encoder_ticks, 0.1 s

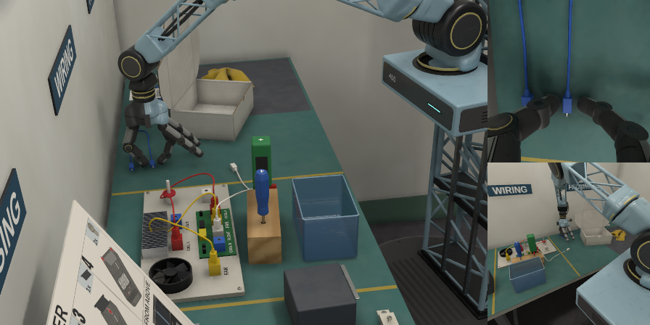R joints -5 58 -32 84 36 49 148, 805 -201 24, 0 0 -100, -99 12 0, 22, tips 0 -24 176, 30 125 157, 0 22 178, -30 125 157. Torso joints 509. Base. Camera 1009 1405 893, -24 -84 -49, -95 30 -5
1995,2711,1688,3000,2460,2601,3727,22,0,-24,176,30,125,157,0,22,178,-30,125,157,509,0,0,2048

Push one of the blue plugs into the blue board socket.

1995,2711,1689,3000,2461,2600,3727,21,0,-23,176,30,125,157,0,21,178,-30,124,157,509,0,0,2048
